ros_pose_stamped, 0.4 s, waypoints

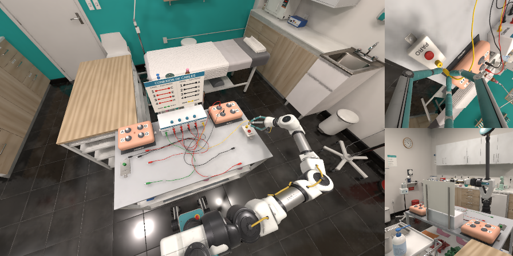R 604 -656 110, 61 26 -75, 70 27 67, 16, tips 0 -26 199, 8 4 200, -8 4 200. Base. Camera 142 -32 976, 53 -14 -84, -27 -96 -1
pose: {position: {x: 0.6037, y: -0.6564, z: 0.1101}, orientation: {x: 0.526, y: 0.773, z: 0.299, w: 0.193}}
gripper: {position: 0.0165}
thumb: {thumb_x: 0.0000, thumb_y: -0.0265, thumb_z: 0.1995}
index: {index_x: 0.0079, index_y: 0.0041, index_z: 0.2005}
middle: {middle_x: -0.0075, middle_y: 0.0042, middle_z: 0.2004}
base: {forward: 0.0000, left: 0.0000, turn_left: 0.000}

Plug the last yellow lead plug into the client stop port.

pose: {position: {x: 0.6022, y: -0.6566, z: 0.1006}, orientation: {x: 0.524, y: 0.765, z: 0.319, w: 0.196}}
gripper: {position: 0.0015}
thumb: {thumb_x: 0.0000, thumb_y: -0.0260, thumb_z: 0.1994}
index: {index_x: 0.0005, index_y: 0.0026, index_z: 0.1979}
middle: {middle_x: 0.0007, middle_y: 0.0030, middle_z: 0.1976}
base: {forward: 0.0000, left: -0.0003, turn_left: 0.000}
